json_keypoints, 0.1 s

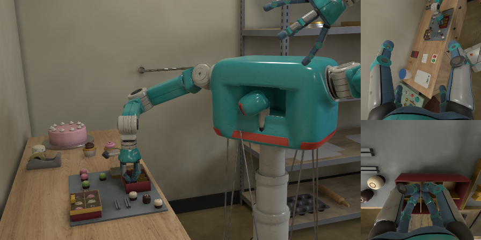R 371 -404 47, 1 -1 -100, -99 -16 -1, 7, tips 0 -11 123, 10 0 123, 0 10 123, -10 0 123. L 497 255 579, 21 -79 -58, -97 -26 1, 126, tips 0 73 123, 73 0 123, 0 -73 123, -73 0 123. Base. Camera 1335 607 601, -76 -60 -23, -61 79 -3
{"right": {"points": [370.0, -402.5, 167.3, 384.4, -402.1, 47.5, 358.1, -406.5, 47.2], "thumb": [0.0, -10.5, 122.7], "index": [9.7, 0.0, 122.9], "middle": [0.0, 9.5, 123.0], "ring": [-10.3, 0.0, 122.8]}, "left": {"points": [471.8, 349.7, 648.5, 426.3, 236.2, 579.4, 567.3, 274.4, 578.3], "thumb": [0.0, 72.7, 123.1], "index": [72.8, 0.0, 123.1], "middle": [0.0, -72.8, 123.1], "ring": [-72.8, 0.0, 123.1]}, "base": [0.0, 0.0, 0.000]}

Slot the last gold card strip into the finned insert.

{"right": {"points": [369.9, -402.5, 167.3, 385.9, -401.8, 47.5, 356.7, -406.7, 47.2], "thumb": [0.0, -11.2, 122.8], "index": [11.5, 0.0, 122.3], "middle": [0.0, 11.4, 122.4], "ring": [-12.1, 0.0, 122.2]}, "base": [-0.1, 0.0, 0.000]}
